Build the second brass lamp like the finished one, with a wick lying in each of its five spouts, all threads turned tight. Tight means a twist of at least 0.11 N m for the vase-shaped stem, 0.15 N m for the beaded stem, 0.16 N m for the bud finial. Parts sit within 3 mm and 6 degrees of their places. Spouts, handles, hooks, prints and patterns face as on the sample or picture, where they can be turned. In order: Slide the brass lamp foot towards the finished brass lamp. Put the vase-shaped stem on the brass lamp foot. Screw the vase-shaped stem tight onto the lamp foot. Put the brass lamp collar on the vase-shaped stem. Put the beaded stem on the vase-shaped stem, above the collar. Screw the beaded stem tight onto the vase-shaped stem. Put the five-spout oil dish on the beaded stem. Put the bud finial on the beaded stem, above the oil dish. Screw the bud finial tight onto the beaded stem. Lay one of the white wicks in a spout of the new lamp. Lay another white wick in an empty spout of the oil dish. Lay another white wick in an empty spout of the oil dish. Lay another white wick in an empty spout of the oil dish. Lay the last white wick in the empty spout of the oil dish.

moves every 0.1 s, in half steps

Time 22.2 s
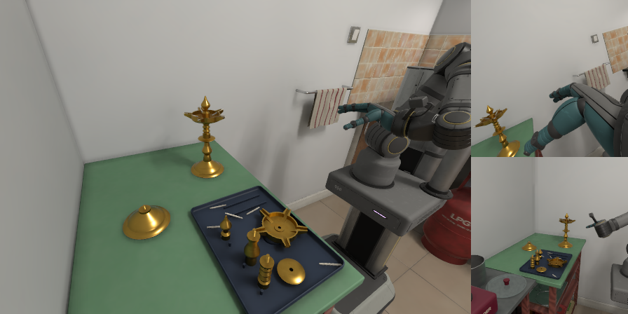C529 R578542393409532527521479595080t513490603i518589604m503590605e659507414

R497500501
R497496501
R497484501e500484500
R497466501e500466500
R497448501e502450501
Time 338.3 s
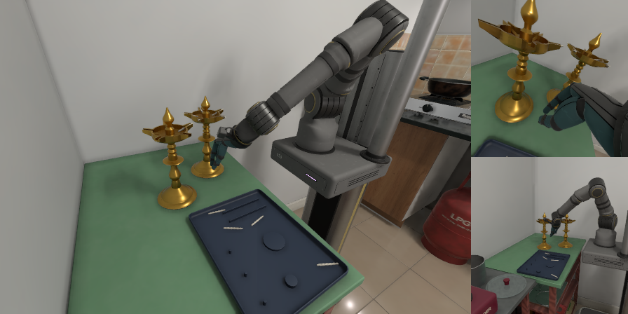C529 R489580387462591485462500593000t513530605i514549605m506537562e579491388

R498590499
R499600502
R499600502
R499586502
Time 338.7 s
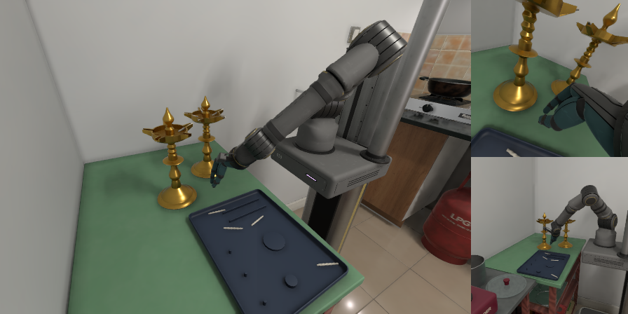C529 R488596387462591485462500593000t513530605i514549605m506537562e575501378

R500566500
R499540502
R499518502
hold
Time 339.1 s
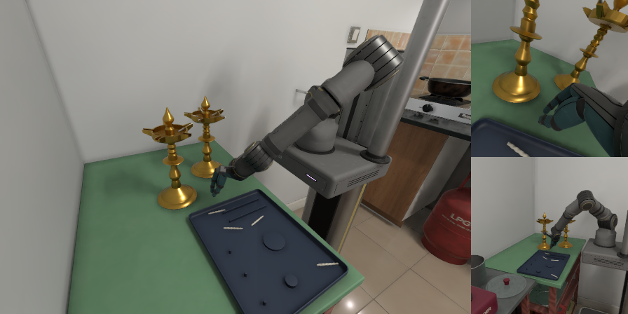C529 R488605387462591485462500593000t513530605i514549605m506537562e573507374

hold
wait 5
R503500488500502500500
R507502474
R512504463
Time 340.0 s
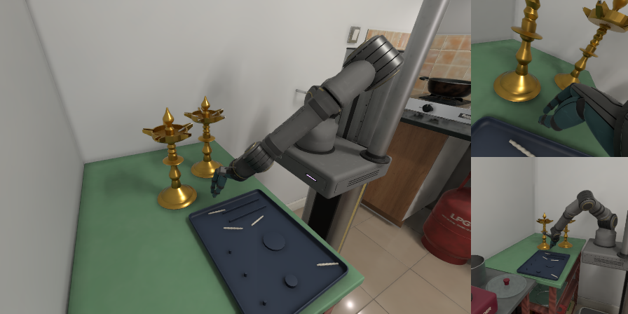C529 R489605385462591485463500593000t513530605i514549605m506537562e574507374

R511506460500502500500
R511508460
R511510460e500508496
R511516464499502497500e497510493
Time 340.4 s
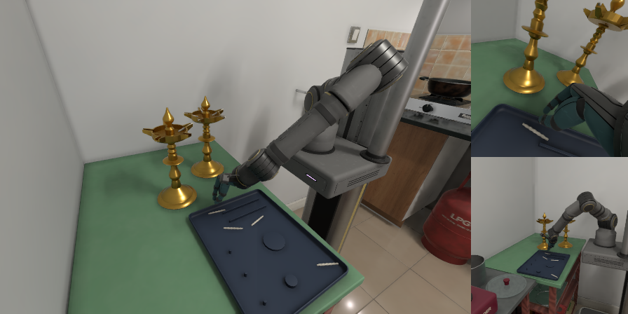C529 R491606378462591486464500593000t513530605i514549605m506537562e576509373

R508520472e495512492
R505522482e496518491
R503522492500500500500e498516492
R499520497
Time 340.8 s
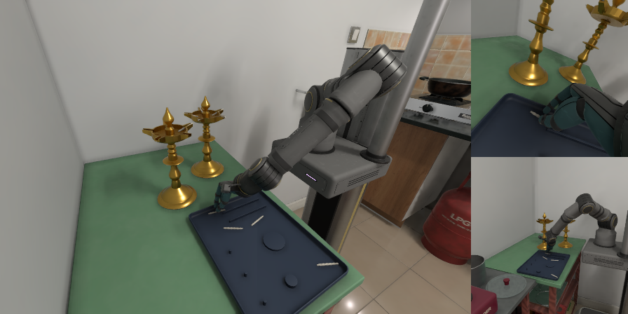C529 R493609374463592486465500594000t513530605i514549605m506537562e575512372

R499518502
hold
hold
hold
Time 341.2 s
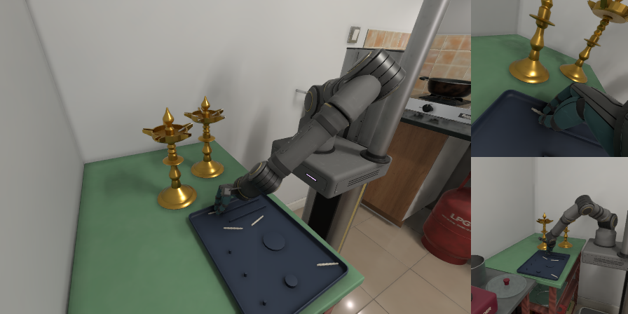C529 R493612374462592486465500594000t513530605i514549605m506537562e574513371

Rt500505500i500497501
hold
Rt500506500i501495500
Rt500503499
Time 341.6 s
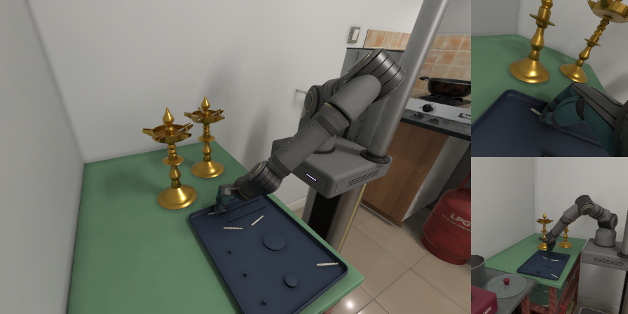C529 R493612374462592486464500593000t513534605i514546606m506537562e574513371

Rt500504499i501495499m500500499
Rm500500498
R496500500
R492500495m500500498
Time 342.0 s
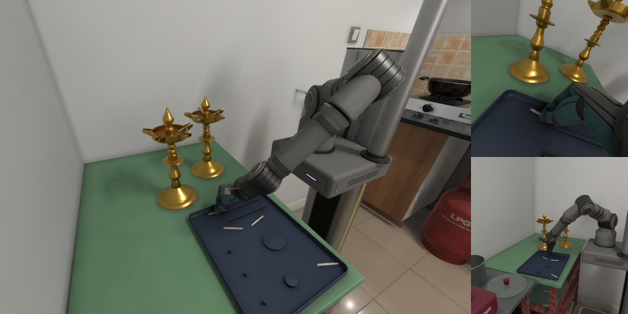C529 R493612374462592486465500594000t514535605i514544606m506537560e574513371

R488502490i500497499
R487502487
R488502485
R488502485
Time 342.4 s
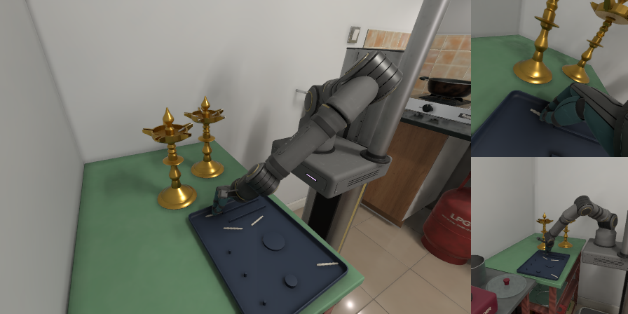C529 R491612372462592486464500593000t513535605i514544606m506537559e573514370

R492502483
R501502479
R510502478
R514500478
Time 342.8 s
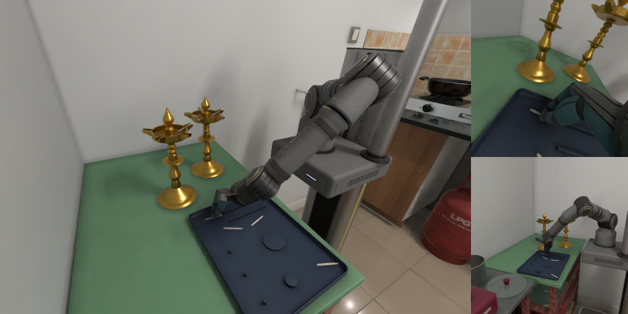C529 R491612368462592486465500593000t514536605i514544606m506537559e573515370

R509500482
R505502489
hold
hold
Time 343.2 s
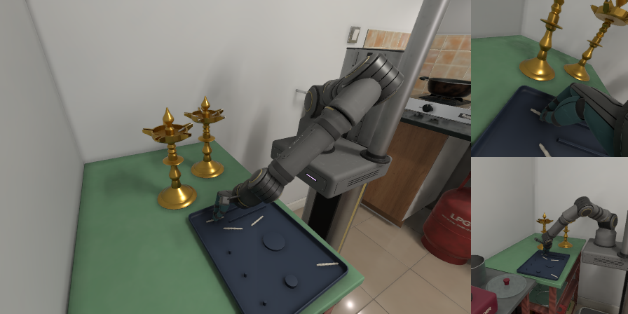C529 R492612367462592486465500594000t514536605i514544606m506537559e574515370

hold
hold
R499488502
R499474502
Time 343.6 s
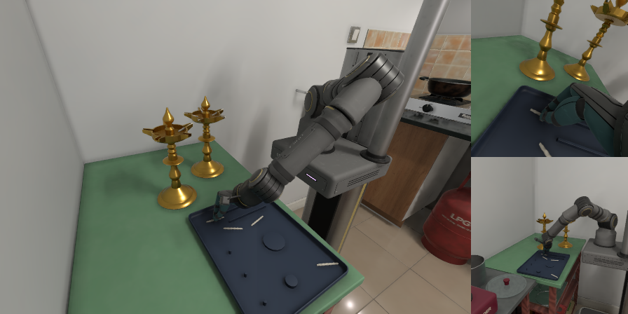C529 R492611366462592486464500593000t513535605i514544606m506537559e574515370

R499460502t500504499i501496499
R499458502
R499468502t500504499
Ri500496499
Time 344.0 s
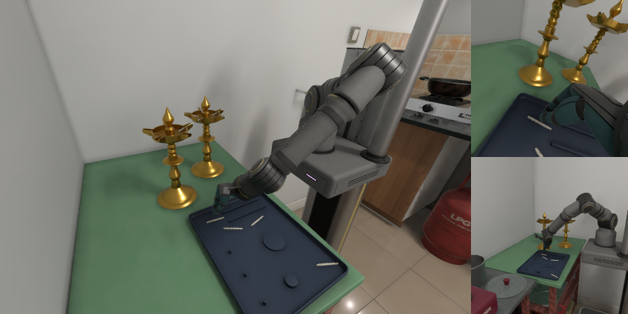C529 R492605366463592485464500593000t513535605i515544606m506537559e575511372

Rm500500501
Rt500504499
hold
Rm500500501
Rt500502499i501500500
Rt500491501i499512502
Rt500478502i498527502m500500501
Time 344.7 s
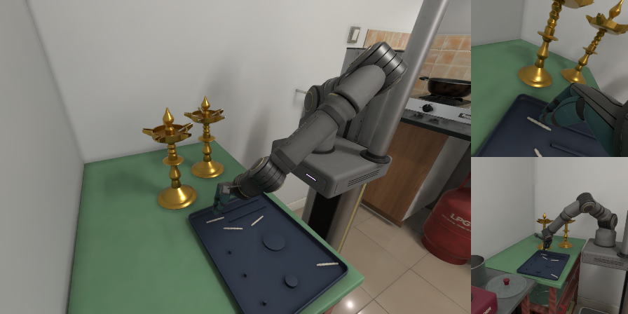C529 R492604367462592486465500593000t513531606i514548607m506537561e575510372

Rt500464500i499537500
Rt500463497i499536497m500500502
hold
Rt500486497i500512497
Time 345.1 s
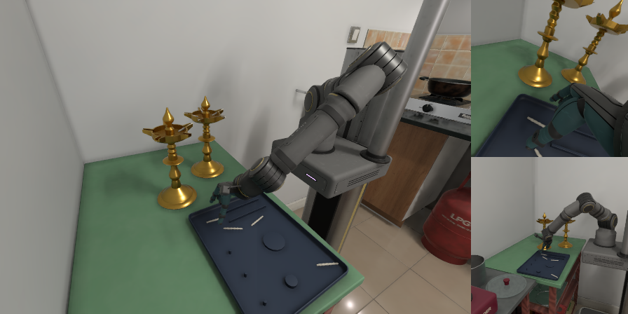C529 R492604367462592486465500593055t513493604i513585605m506537563e575510372

hold
hold
Rt500503501
R500502500503500492500t500509500i500495501
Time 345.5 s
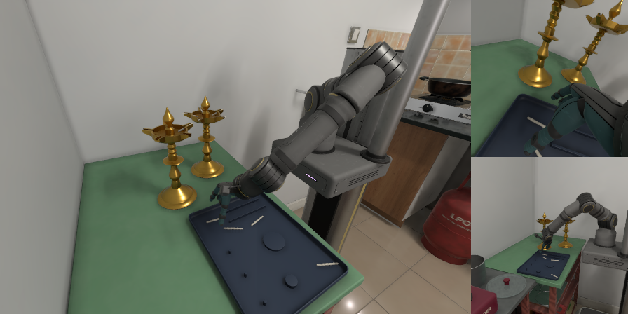C529 R492604367462592486464500593059t513491604i513589604m506537563e575510372

R502504501506500483500t500511496i500489498
R502508504511500471500t500512491i500484490
R504508505514500464500t500512487i500486487
R504510505514500459500t500511490i500490490
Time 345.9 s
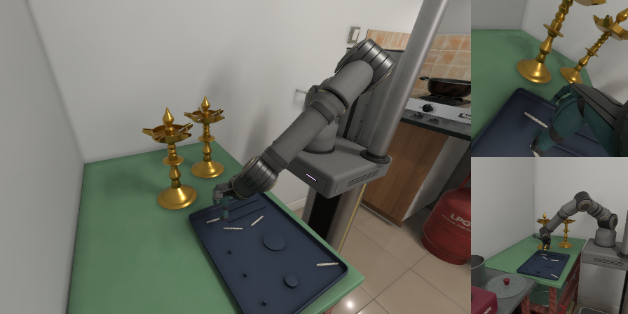C529 R493606367478597492465500594033t513507595i513570594m506537563e569509373

R503510502515500458500t501512494i501491495
R502510504514500464500t501510498i501490499
R502508504511500471500t501511499i501489500
R502504504506500483500t501509499i501492500
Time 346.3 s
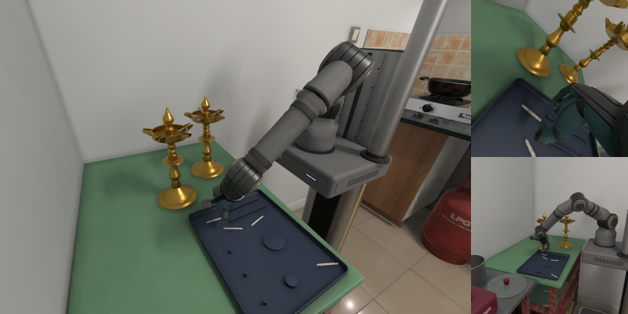C529 R495608368498600500465500594015t514520591i514558592m506537563e560510374

Ri501495500
Rt501504500i501496500
Rt500496500i501496499m500500499
Rt500503498i502489495m500500498
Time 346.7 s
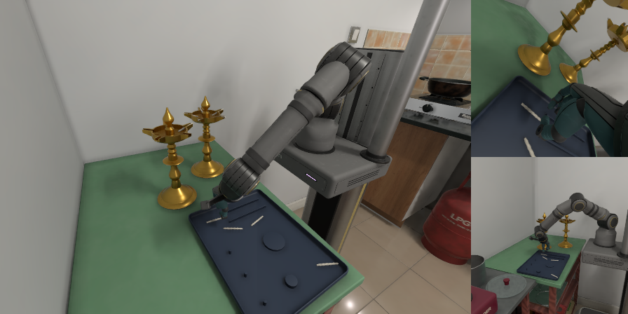C529 R495608368500600500465500594009t515523590i515552591m506537562e559511375

Rt500501500i499500500m499500500
Rt500503500i499503501m500500501
Rm500500501
hold
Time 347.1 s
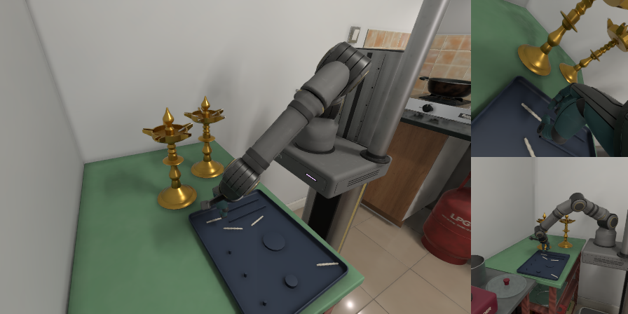C529 R495608368500600500465500594006t515526590i515553591m505537563e559511375

hold
R488506497500496500500
R478512493500492500500
R470520488500490500500
R471524489498490499500
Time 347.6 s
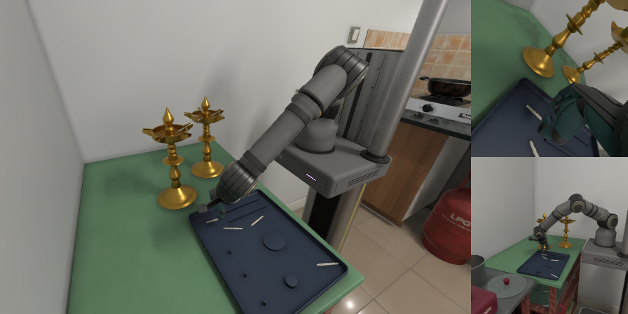C529 R493609367500600500462500593006t515526590i515553591m505537563e557513374

R478528490
R484528495
R491526499
R496520500
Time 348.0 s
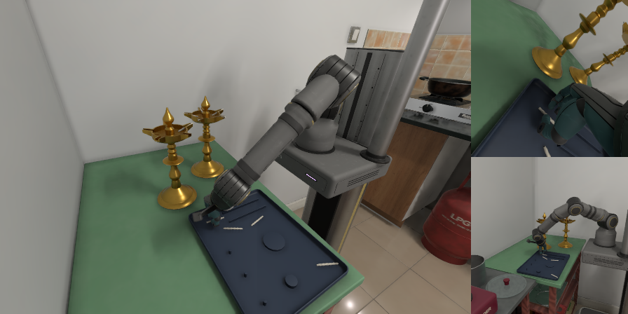C529 R489614365501600500459500591006t515526590i515553591m505537563e555517373

hold
hold
Ri500500501
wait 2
Rt500505500i500496501
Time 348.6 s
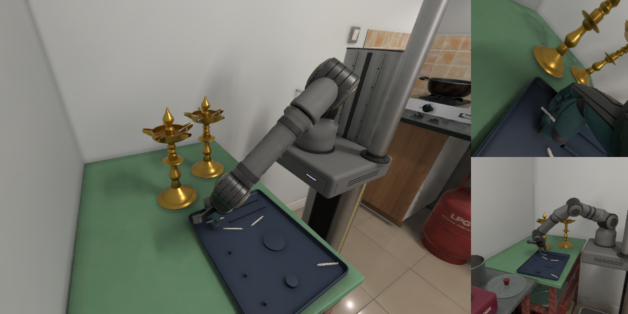C529 R489616365500600500459500591006t515526590i515552591m505537563e554518373

hold
R500504500500500500500i500496501
Ri500496501
Rt500502501i500496501
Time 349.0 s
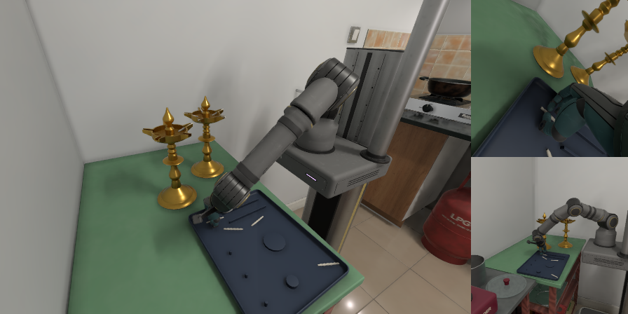C529 R489616365500600500459500591000t515531590i515548591m505537562e554518373

Ri500496501
Rt500503500i500496500
R500504500t500499500i500500501
Rt500502498i500498499m500500499
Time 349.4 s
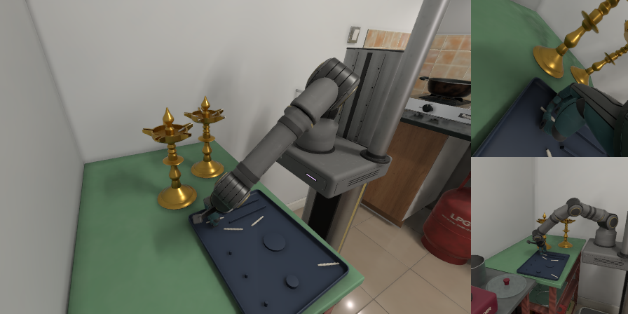C529 R489615365500600500459500591000t515532591i516545591m505537562e554518373

Rt501503498i501497498m500500497
R500500500
R500492500m500500497
R500486500i500497499m500500497
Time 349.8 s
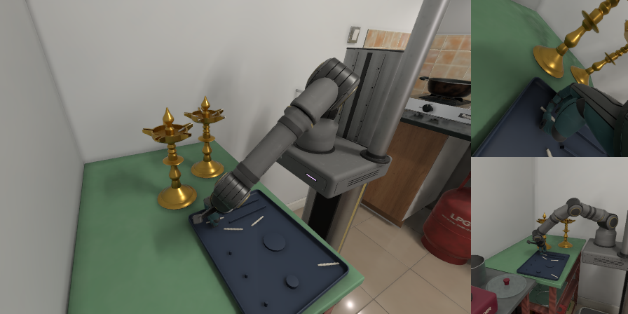C529 R489615365500600500459500591000t515532590i516545591m505537559e555518373

R499480502t500503499
R499478502m500500497
R499476502
R499480502
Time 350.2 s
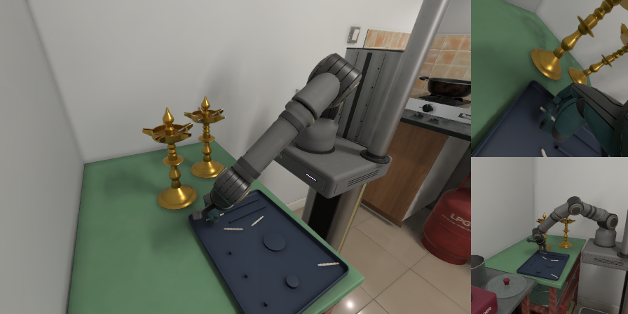C529 R489612365500600500459500591000t515532590i516545591m505537556e555516373

Rm500500498
hold
hold
R497472498
